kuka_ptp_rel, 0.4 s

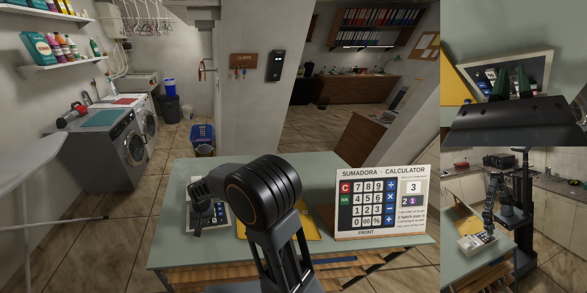R joints -31 22 119 0 39 27, 393 200 70, -1 -1 -100, -7 100 0, 18. Torso joints 497. Base. Camera 28 159 702, 82 -7 -57, -9 -100 0

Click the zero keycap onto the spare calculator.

PTP_REL {A1 -0.51, A2 0.41, A3 -0.23, A4 -0.28, A5 -0.16, A6 1.01}
GRIP(0.0)
